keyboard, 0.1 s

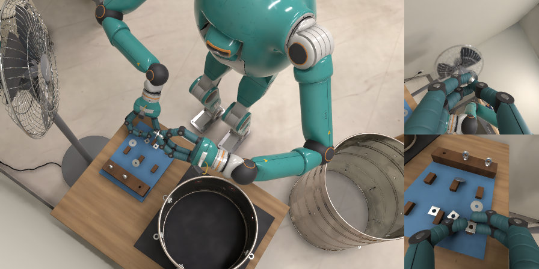R -167 1242 467, -30 74 -61, -95 -15 28, 8, tips 0 -14 129, 12 7 130, -12 13 131. L -61 952 360, -91 -15 38, 32 -83 45, 0, tips 0 4 145, 12 -9 147, -12 -3 145. Base. Camera 1253, 4 93 36, 100 -4 0

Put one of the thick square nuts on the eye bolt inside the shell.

R> x5
